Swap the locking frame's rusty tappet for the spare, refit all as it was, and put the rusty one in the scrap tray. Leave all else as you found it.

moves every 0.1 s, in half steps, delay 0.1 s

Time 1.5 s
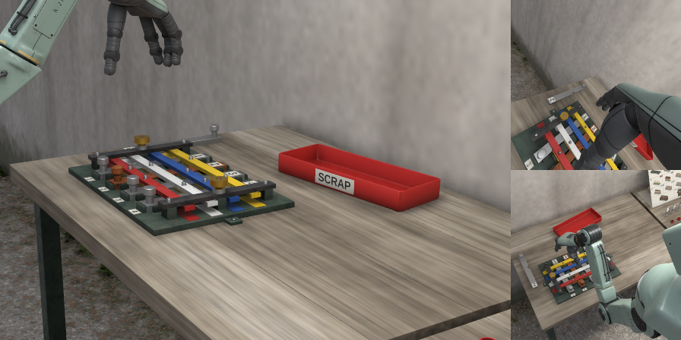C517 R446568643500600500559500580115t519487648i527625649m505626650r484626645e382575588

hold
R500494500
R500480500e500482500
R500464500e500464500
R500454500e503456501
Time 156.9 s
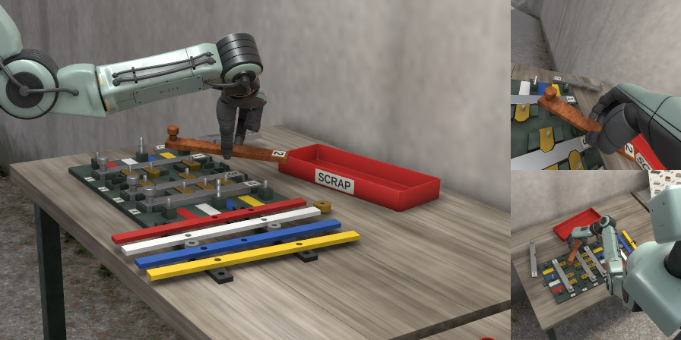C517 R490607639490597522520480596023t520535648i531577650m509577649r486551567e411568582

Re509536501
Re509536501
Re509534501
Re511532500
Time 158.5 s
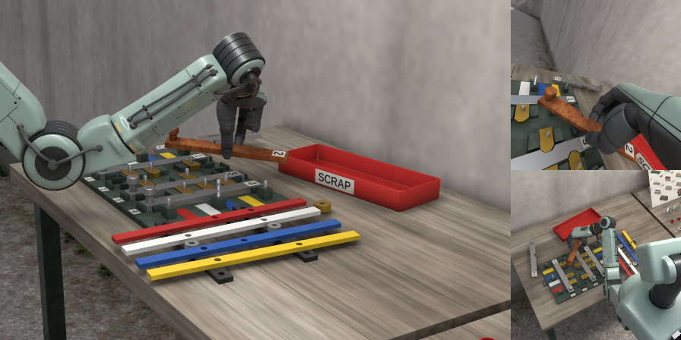C517 R490607639489597522520480596023t520535648i531577650m509577649r486551567e420597584

R499496498e509512501
Re507510502
Re506508500
hold
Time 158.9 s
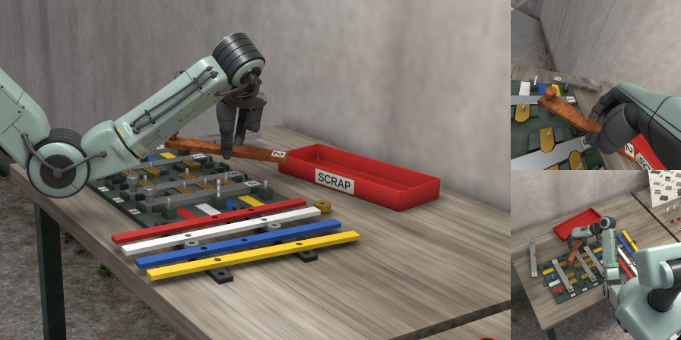C517 R490607639489597522520480596023t520535648i531577650m509577649r486551567e422601584

Re504504500
Rt506541483i497479492m498482493
hold
hold
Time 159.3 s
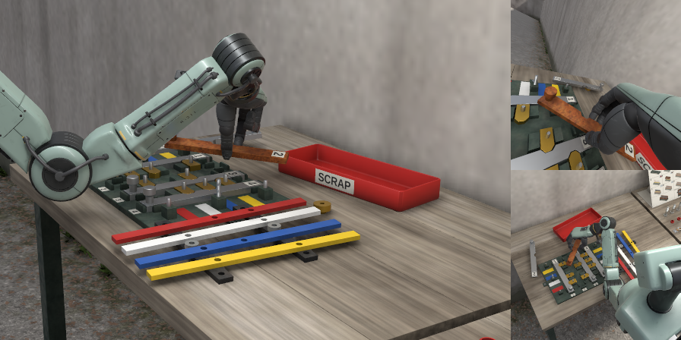C517 R490607639489597522520480596023t520534648i531577650m508577649r486551567e422601584

hold
R513490499500504500500
R530484501498510501500
R553484505494516502500
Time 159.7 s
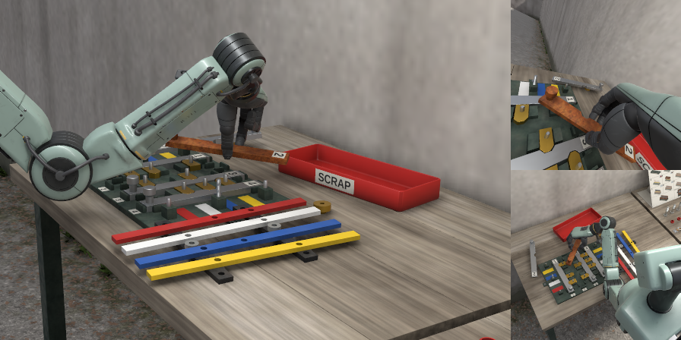C517 R491607639489597522522480596023t520534648i530577650m507577649r486551567e422601584

R571492506495522504500
R586494507494528502500
R593494506492532501500
R595494508492532501500
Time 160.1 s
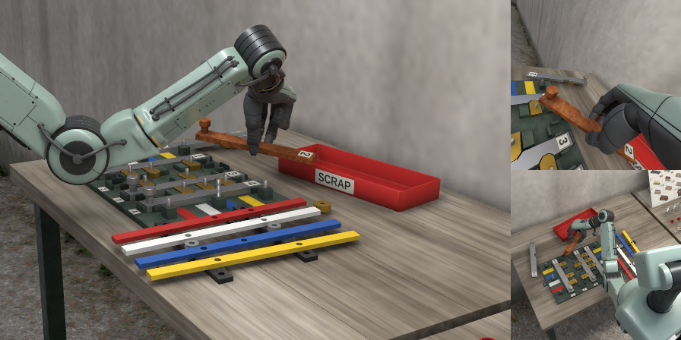C517 R509606641491598519540486591023t520534648i530577650m507577649r486551567e432591587

R597494507491532499500t505541483m500483493
R597492507491532499500
R596492509490532497500
R589494508490530497500
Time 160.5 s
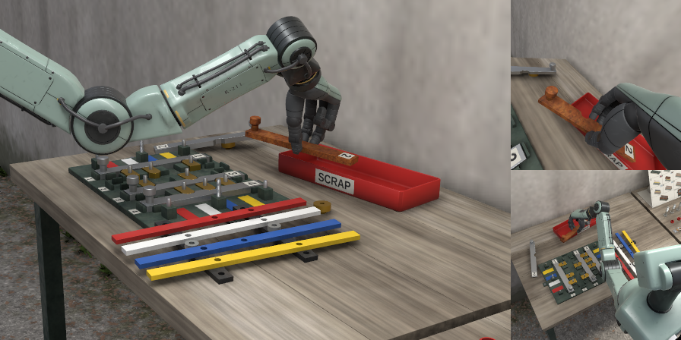C517 R531606642493599514560493579023t520534648i530577650m508577649r486551567e442577591

R580494507492526497500
R560502504494520496500
R537508502497512497500
R517506500497506497500
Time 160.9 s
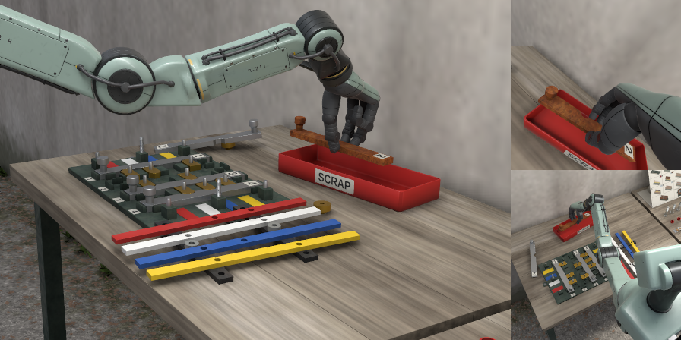C517 R546607644495599509573497568023t520535648i530577650m508577649r486551567e448564595

R504496500
hold
hold
R499494498502500499500
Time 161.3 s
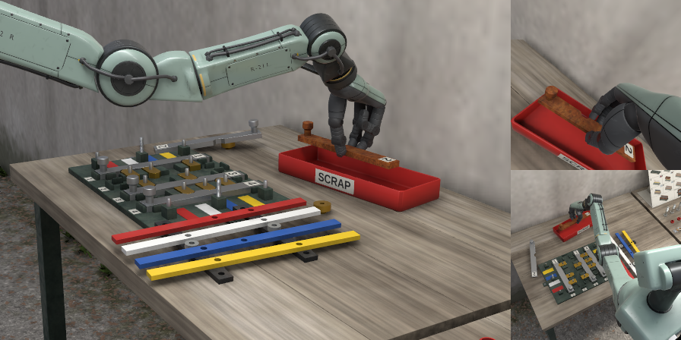C517 R548608644497600508574497567023t520535648i530577650m508577649r486551567e448564595

hold
hold
hold
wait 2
R500492500
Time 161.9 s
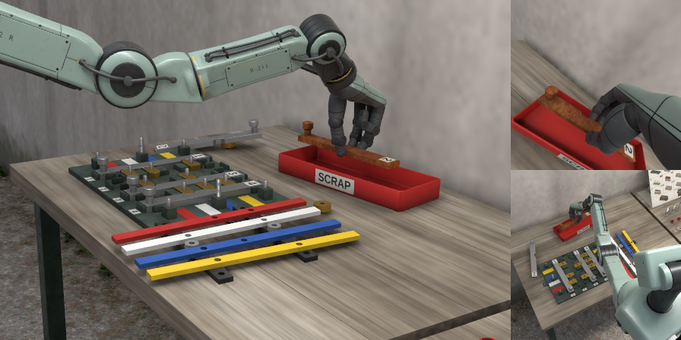C517 R548608644497600509574496567023t520535648i530577650m508577649r486551567e448565595

hold
hold
R497494499
Rt504540483
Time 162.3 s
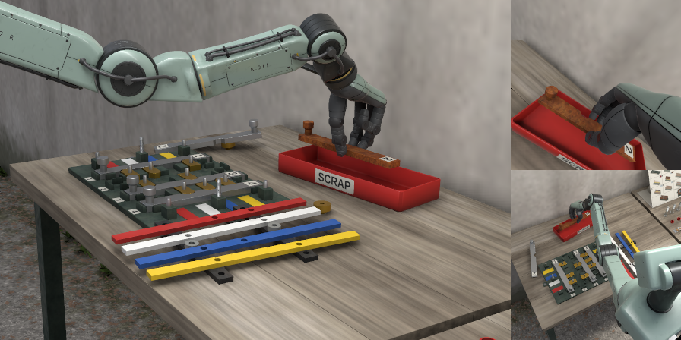C517 R548608644497600509574496567023t520535648i530577650m508577649r486551567e448564595

R497496499
R499504498
R499516498
R499530498501502502500
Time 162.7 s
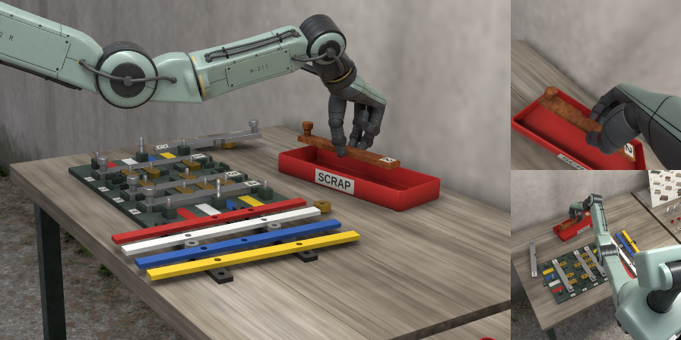C517 R548609643497600509574496567023t519535648i530577650m508577649r486551567e448565595

R500540500
R500536500
R499524498
R497514499
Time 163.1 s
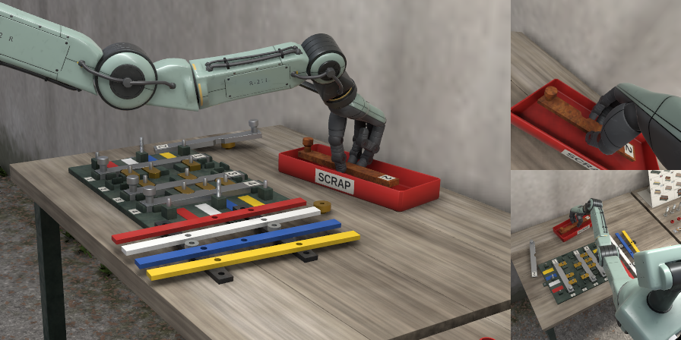C517 R548618643496600509574497567023t519535648i530577650m508577649r486551567e447566595

R498514501t503531489i498484495m499487495
R498510501t501511497i499494498m500495498
R500506500t500499500i500501500m501500500
Rm500501500
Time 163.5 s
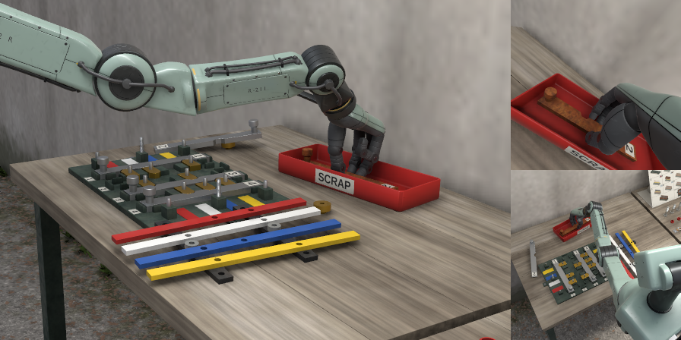C517 R548622643496600509574497567024t519534648i531577650m508578650r486551567e447566595

R497504499i500501500
Rt500499500m499500500
Rt500497500i500502500m500502500
R499502498t500495500i500504500m500504500
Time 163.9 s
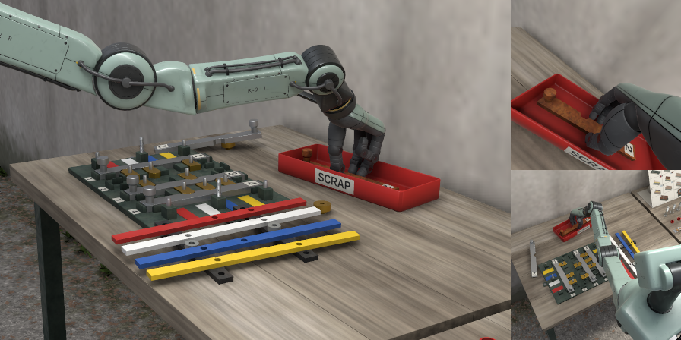C517 R548622643496600509574497567028t519532648i531580650m508579650r486551567e447565595

R499492498m500504500
R498482501t500495500i500502500m500504500r500500501
R497478503t500498500r500498506
R490480508500496500500t501500500m500500499r501497508
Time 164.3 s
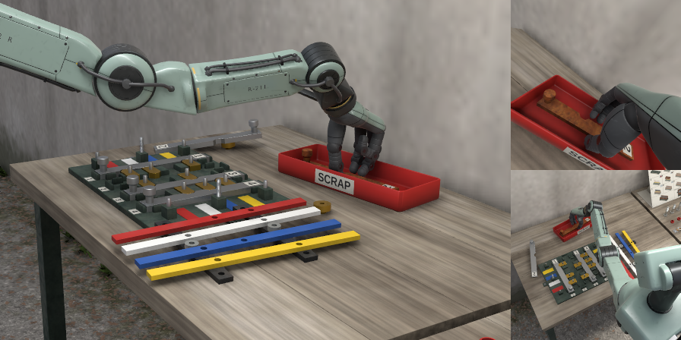C517 R548619643496600509575497567038t519527648i531583650m508584650r486551568e447566595

R481478516499492498500t500501500m500499500r500497508
R468476523501486497500t500502500r500499506
R460472531501482497500r500500504
R457468534501482497500
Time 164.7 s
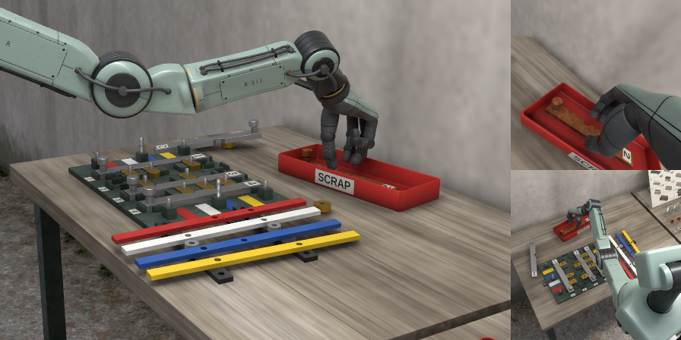C517 R544615647497600509570495571037t519528648i531583650m508584650r486548577e445570596

R465474527499486498500r500500501
R479486517500490500500r500500501
R490494508
hold
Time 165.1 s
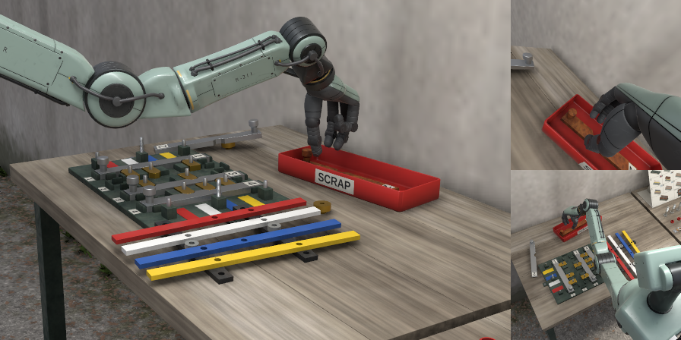C517 R537609652498600509562494578036t519529648i531583650m508584650r487548579e442574598

hold
hold
hold
R502500499
hold
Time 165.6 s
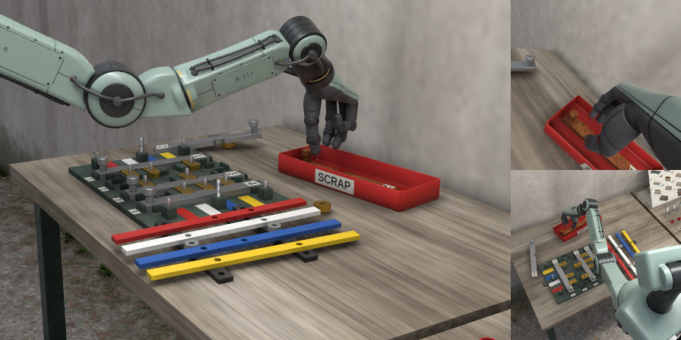C517 R536609653498600509562494578036t519529648i531583650m508584650r487548580e442574598

hold
R500500500
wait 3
R500502500
Re497492499
Re496484500
Re496480500
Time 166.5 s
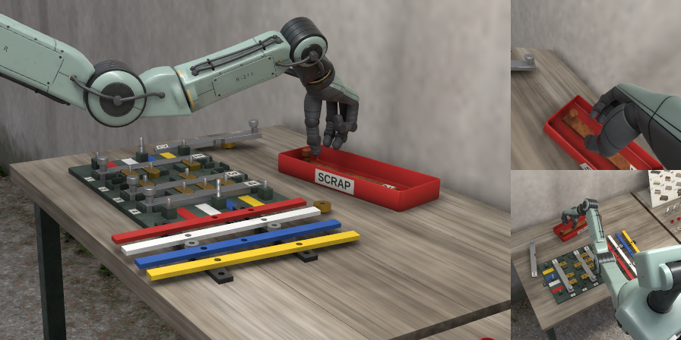C517 R537609653498600509562494578036t519529648i531583650m508584650r487548580e442572598

Re495480498
Re495476498
Re495472498
Re495470498
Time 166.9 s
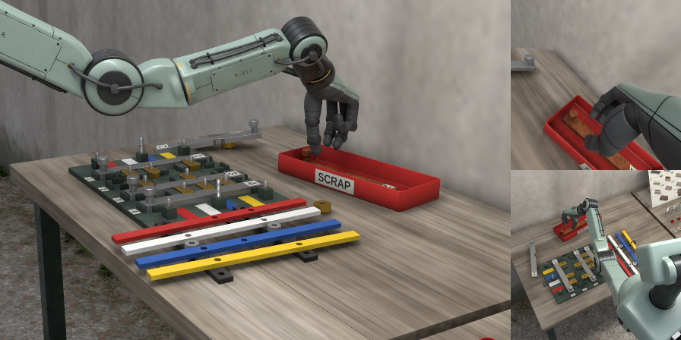C517 R537609653498600509562494578036t519529648i531583650m508584650r487548580e441566597

Re496468500
Re496466500
Re497464499
Re497464499
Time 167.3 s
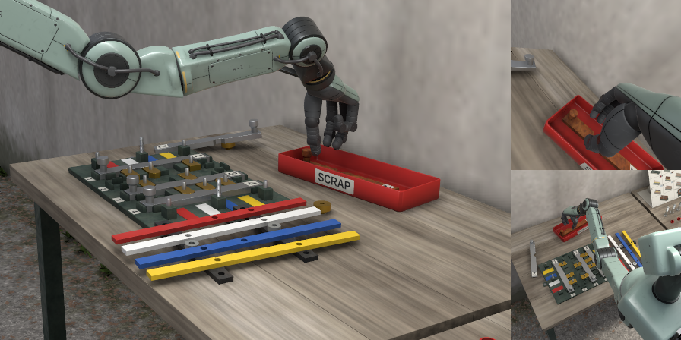C517 R537610653498600509562494578036t519529648i531583650m508584650r487548580e441558597

Re497466499
Re500470500
R500498500e500476500
Re500482500
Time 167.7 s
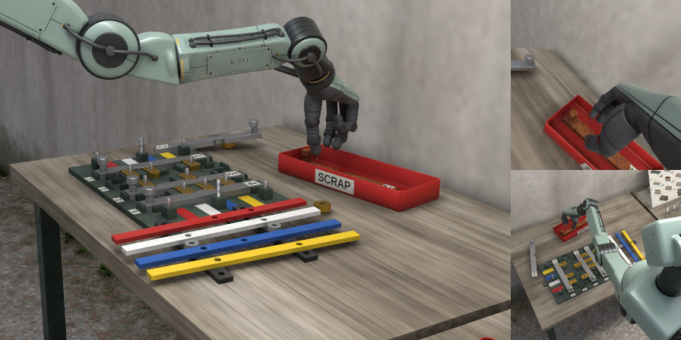C517 R536610653497600509562494578036t519529648i531583650m508584650r487548580e441551597

hold
Re500492500
hold
hold
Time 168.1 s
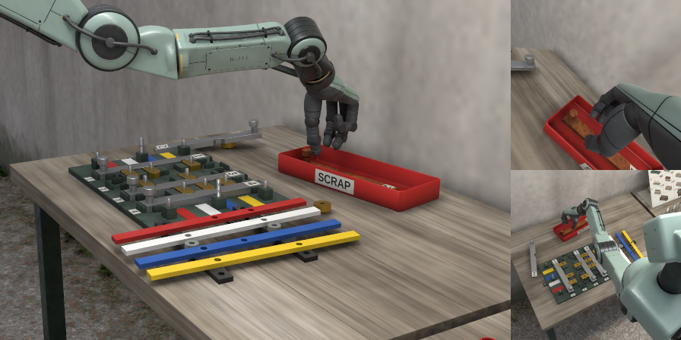C517 R536609653498600509562494578036t519529648i531583650m508584650r487548580e441549597

hold
R488496509499494498500
R472496522501488497500
R451498539500480496500
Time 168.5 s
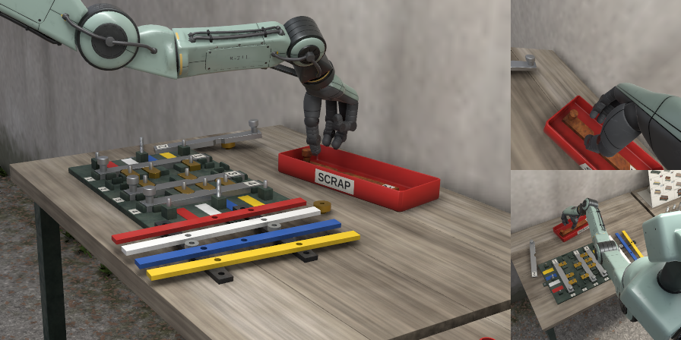C517 R535609654498600509559494580036t519529648i531583650m508584650r487548580e439552598

R434500552500472494500
R425502560500468494500
R420502564500466494500
R418502565498464494500
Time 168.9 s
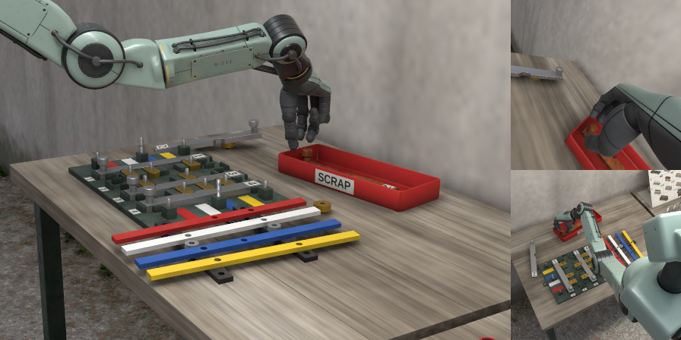C517 R522609664501600509544491590036t519529648i531583650m508584650r487548580e432559600

R418502565498464494500
R418502565498466494500
R416502565498466494500
R419502566498464494500
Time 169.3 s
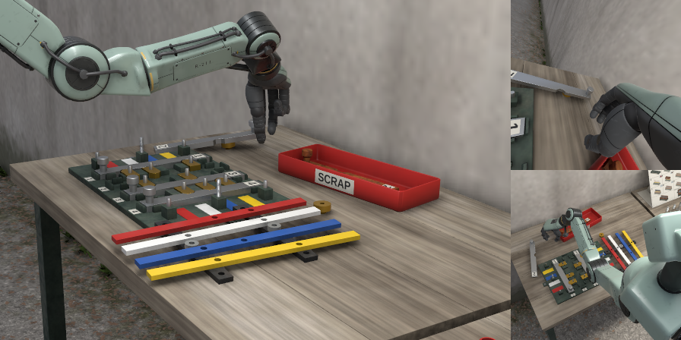C517 R502610680505600508514492599036t519529648i531583650m508584650r487548580e423566607

R418502565496464495500
R422502563496466495500
R427502559496470495500
R441504547498476494500
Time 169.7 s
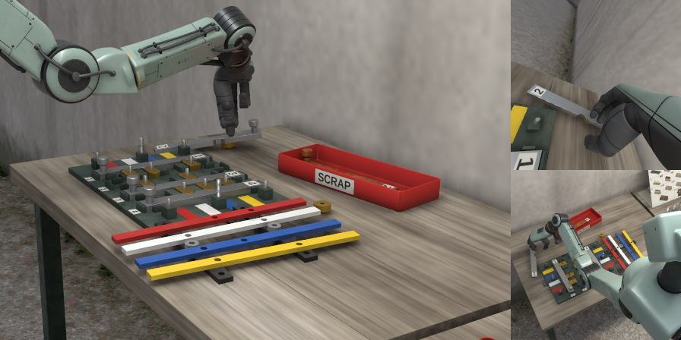C517 R484610694508599507487495599036t519529648i531583650m508584650r487548580e417567615

R459510531499482496500
R478522515500490500500
R493528505
R500520500
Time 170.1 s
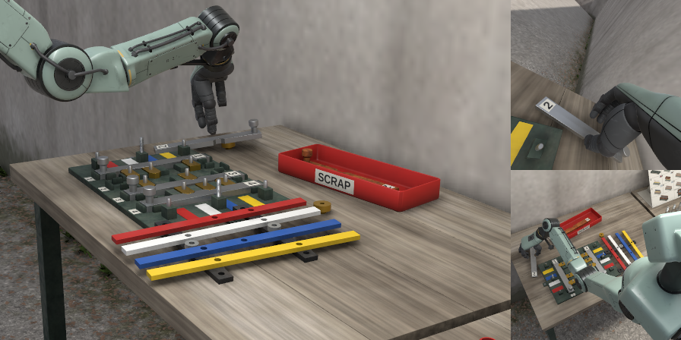C517 R476613700510599506476496597036t519529648i531583650m508584650r487548580e415567617

R500506500500500500500
hold
hold
hold
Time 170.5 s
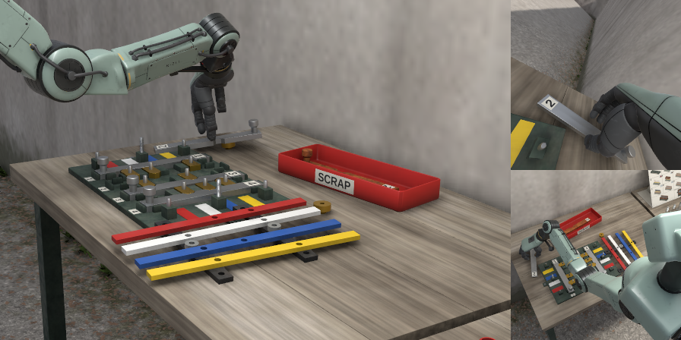C517 R476615700510599506476496597036t519529648i531583650m508584650r487548580e415568617

hold
R500510500
R499520498t500501500i500497500m500498500
R499526498t500504500i500494500m500495500
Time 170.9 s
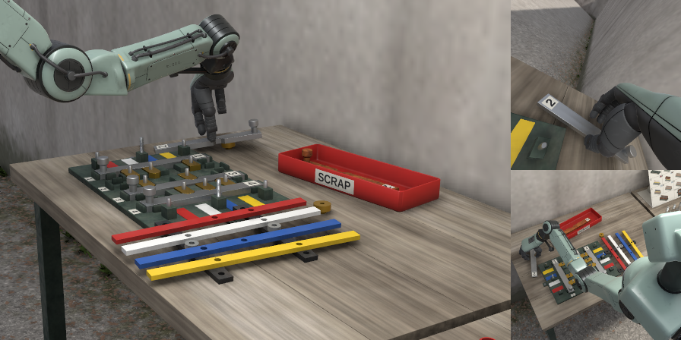C517 R476617700510599506476496597035t519529648i531583650m508583650r487548580e415568617

R500522500t500508500i500491499m500492500
R500512500502500499500t500510500m500490500
Rt500505499m500498499
R499504498t502521493i498489496m499492495r500501497
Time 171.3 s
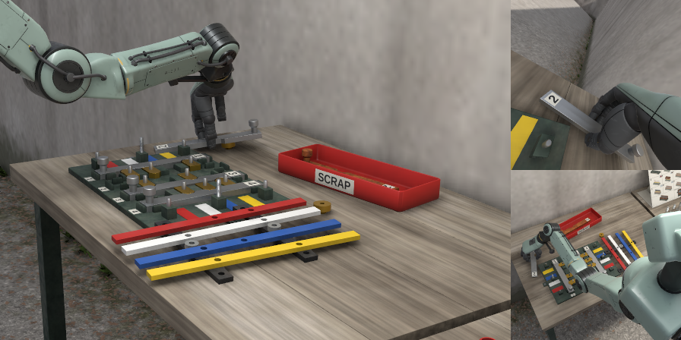C517 R476620700510599507476495597026t519532649i531577650m508577651r487548580e414568616

Rt504536486i497482494m499485492r500500496
Rt505540483i497479492m499482491
Rt505540484i497478493m499481492r500500497
R500500500r500500497
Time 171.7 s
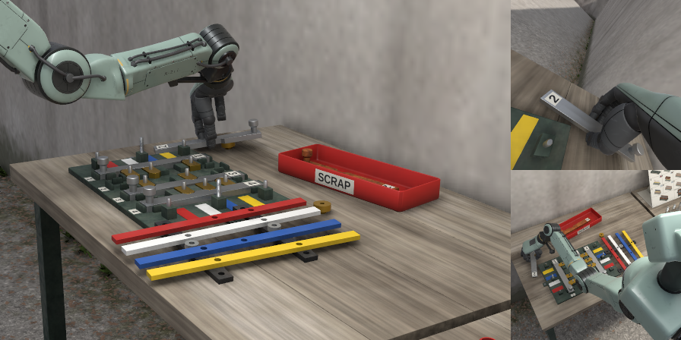C517 R476620700510599507476495597023t519535648i531577650m508577649r487548575e414568616

R500492500i497478492r500500497
R502482499r500501497
R501472497t506540483r500501497
R502464495
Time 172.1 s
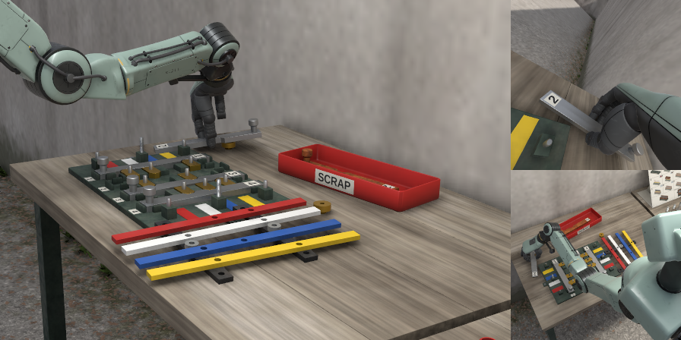C517 R476618700510599507476496597023t519534648i531576650m508577650r487549571e414569616

R503452486500504500500r500501497
R505444481
R505452481500504500500
R503468486r500502499
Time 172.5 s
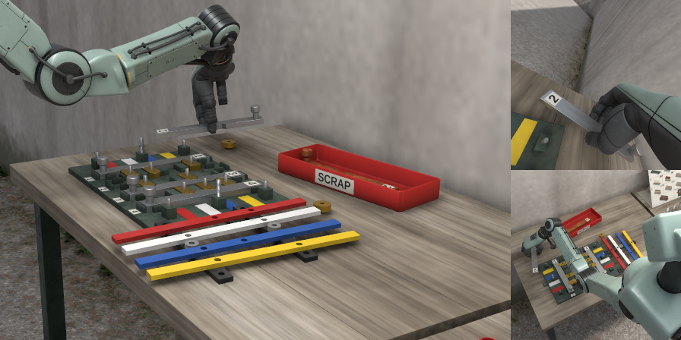C517 R477609696510599507478496598023t519534648i531576650m508577650r487550568e415569615

R502482493
hold
hold
hold
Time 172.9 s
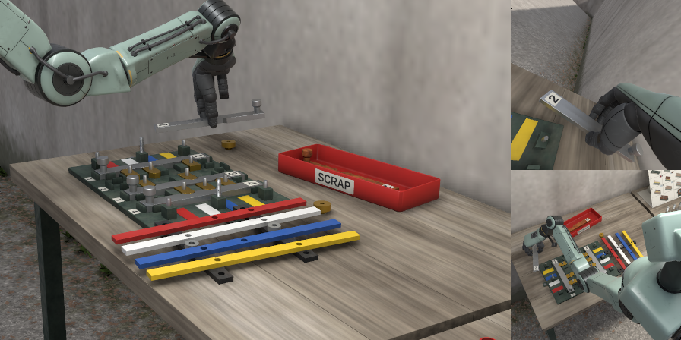C517 R478607695510599506479496598023t519534648i531576650m508577650r487552568e415569614

hold
hold
Re497494499
Re497486497
Re495482498
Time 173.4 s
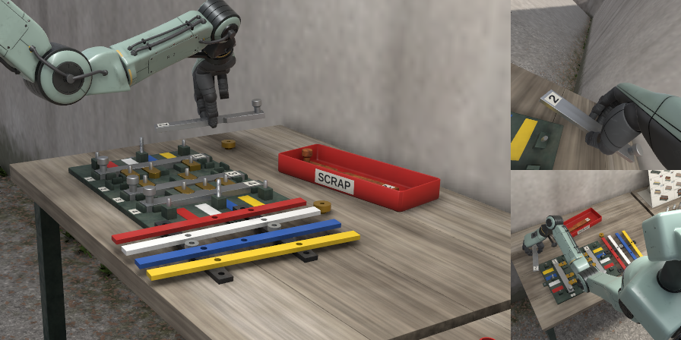C517 R478607695510599507479496598023t519534648i531576650m508577650r487552568e415567614

Re495482498
Re495478498
R499496498e495474498
Re494470496
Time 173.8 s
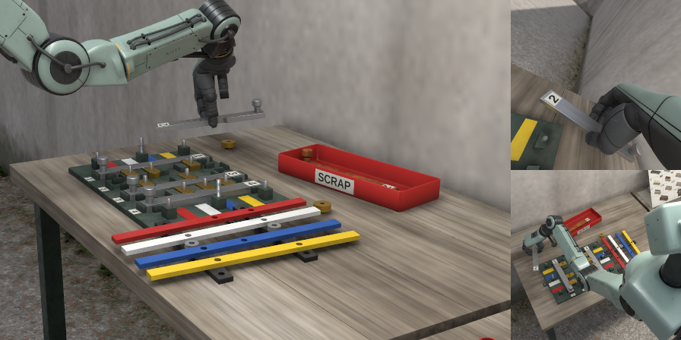C517 R478607695510599506479496598023t519534648i531576650m508577650r487552568e414562614

R499496498501500497500e495468498
Re495464498
Re497462499
Re498460501
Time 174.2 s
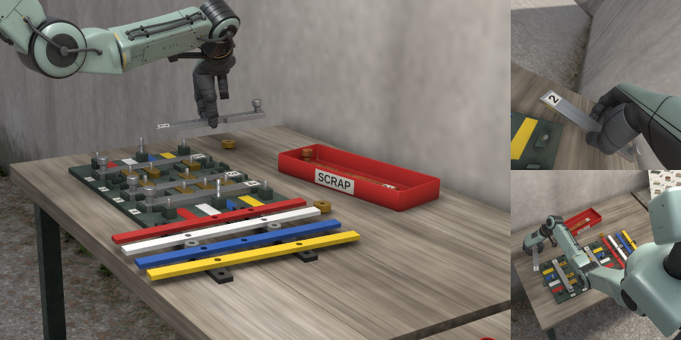C517 R478607695510599507479496598023t519534648i531576650m508577650r487552568e413554613

Re500458500
Re501456502
Re501456502
Re503456501
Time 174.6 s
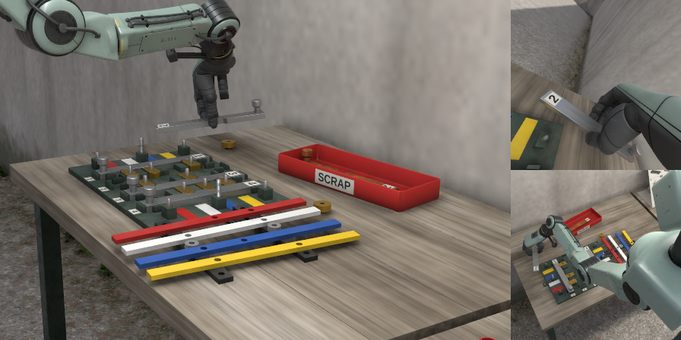C517 R478607695510599507479496598023t519534648i531576650m508577650r487552568e413544613

Re503458503
Re503460503
R497494499500500500500e504462505
Re504462505
